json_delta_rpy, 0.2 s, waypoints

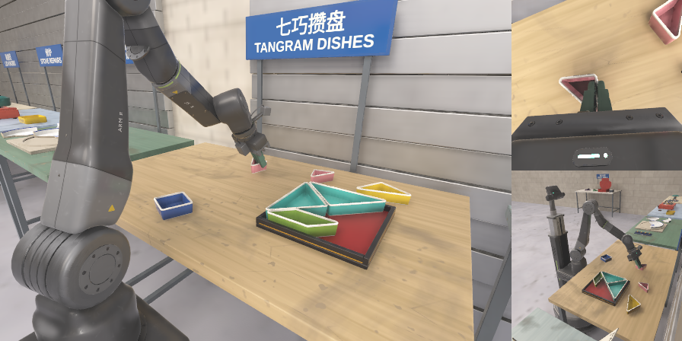R 615 37 53, 54 -5 -84, -22 -97 -8, 3. Base. Camera -52 -435 320, 76 56 -34, 60 -80 0

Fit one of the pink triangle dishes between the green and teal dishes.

{"arm": {"position": {"x": -10.0, "y": -18.2, "z": 30.3}, "rotation": {"roll": 0.0, "pitch": 0.1, "yaw": 1.5}, "grip": 0.00}}
